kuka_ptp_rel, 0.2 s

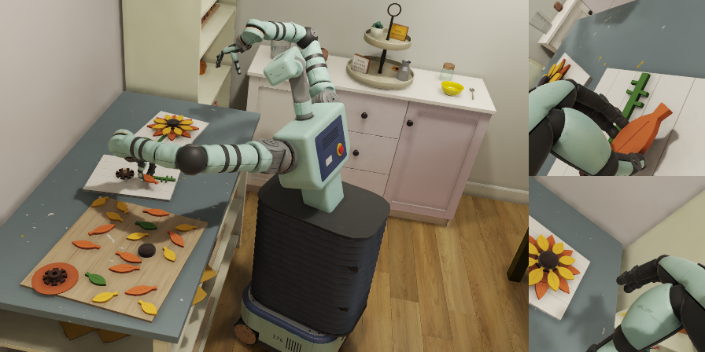R joints 146 68 -82 107 -118 108 -144, 516 -111 299, 0 0 -100, 100 0 0, 81, tips 13 -10 103, 18 89 104, 3 90 105. L joints 114 97 -106 86 -59 88 63, 517 389 55, -1 -2 -100, 0 100 -2, 27, tips 13 -16 104, 18 -56 105, 3 -55 105. Torso joints 102. Base. Camera -541 1630 1173, 36 -75 -56, -86 -49 10

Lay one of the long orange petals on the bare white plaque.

L: PTP_REL {A1 -0.84, A2 -1.97, A3 0.81, A4 -4.52, A5 2.07, A6 -3.83, A7 6.71}
L: GRIP(13.0)
